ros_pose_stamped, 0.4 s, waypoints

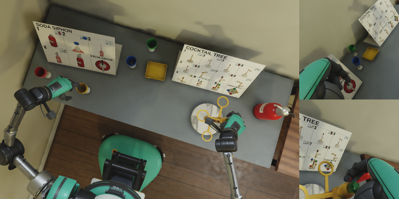R 540 -378 366, 0 0 -100, 86 -50 0, 34, tips 14 22 124, 24 71 125, 6 71 125, -9 41 57, -22 41 52. L 459 300 401, -9 -19 -98, -91 43 0, 25, tips 15 -20 124, 15 -74 125, 7 -44 74, -10 -40 66, -21 -39 59. Base. Camera 469 -32 1414, 6 1 -100, 29 -96 1
right_pose: {position: {x: 0.5397, y: -0.3776, z: 0.3655}, orientation: {x: -0.867, y: -0.498, z: 0.001, w: 0.001}}
right_gripper: {position: 0.0338}
right_thumb: {thumb_x: 0.0144, thumb_y: 0.0223, thumb_z: 0.1244}
right_index: {index_x: 0.0241, index_y: 0.0708, index_z: 0.1253}
right_middle: {middle_x: 0.0060, middle_y: 0.0713, middle_z: 0.1248}
right_ring: {ring_x: -0.0091, ring_y: 0.0407, ring_z: 0.0574}
right_little: {little_x: -0.0219, little_y: 0.0407, little_z: 0.0520}
left_pose: {position: {x: 0.4594, y: 0.3002, z: 0.4009}, orientation: {x: 0.533, y: -0.840, z: 0.054, w: 0.089}}
left_gripper: {position: 0.0246}
left_thumb: {thumb_x: 0.0152, thumb_y: -0.0196, thumb_z: 0.1242}
left_index: {index_x: 0.0151, index_y: -0.0744, index_z: 0.1251}
left_middle: {middle_x: 0.0065, middle_y: -0.0440, middle_z: 0.0740}
left_ring: {ring_x: -0.0098, ring_y: -0.0401, ring_z: 0.0661}
left_little: {little_x: -0.0215, little_y: -0.0394, little_z: 0.0595}
base: {forward: 0.0000, left: 0.0000, turn_left: 0.000}

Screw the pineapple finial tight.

right_pose: {position: {x: 0.5397, y: -0.3784, z: 0.3644}, orientation: {x: -0.566, y: -0.825, z: 0.002, w: -0.004}}
right_gripper: {position: 0.0403}
right_thumb: {thumb_x: 0.0146, thumb_y: 0.0189, thumb_z: 0.1244}
right_index: {index_x: 0.0241, index_y: 0.0732, index_z: 0.1254}
right_middle: {middle_x: 0.0060, middle_y: 0.0740, middle_z: 0.1249}
right_ring: {ring_x: -0.0102, ring_y: 0.0411, ring_z: 0.0626}
right_little: {little_x: -0.0205, little_y: 0.0378, little_z: 0.0575}
left_pose: {position: {x: 0.4605, y: 0.3003, z: 0.4010}, orientation: {x: 0.533, y: -0.840, z: 0.053, w: 0.088}}
left_gripper: {position: 0.0249}
left_thumb: {thumb_x: 0.0150, thumb_y: -0.0191, thumb_z: 0.1242}
left_index: {index_x: 0.0151, index_y: -0.0735, index_z: 0.1250}
left_middle: {middle_x: 0.0065, middle_y: -0.0434, middle_z: 0.0734}
left_ring: {ring_x: -0.0098, ring_y: -0.0402, ring_z: 0.0656}
left_little: {little_x: -0.0213, little_y: -0.0390, little_z: 0.0591}
base: {forward: -0.0001, left: 0.0003, turn_left: 0.000}
